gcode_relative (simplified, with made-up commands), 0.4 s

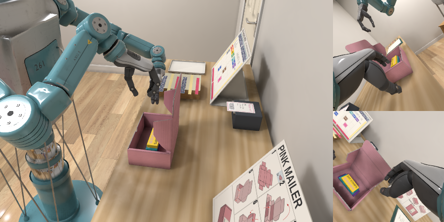R 492 -105 1100, 5 1 -100, 97 24 5, 26, tips 15 26 124, 21 66 125, 4 67 125. L 470 177 899, 7 -43 -90, -16 88 -44, 80, tips 15 1 124, 21 -94 125, 4 -94 125. Base. Camera 666 -773 1489, -13 82 -56, 99 15 1

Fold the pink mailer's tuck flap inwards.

T1 G91 G1 X56.3 Y77.1 Z14.9 A-0.9 B2.6 C-9.1 S26.3
T1 M100 (thumb) 0.0 -4.0 1.2
T1 M100 (index) 0.0 5.5 1.2
T1 M100 (middle) 0.0 2.2 0.1
T2 G91 G1 X16.6 Y-18.8 Z-19.9 A-3.4 B-0.6 C-9.3 S80.1
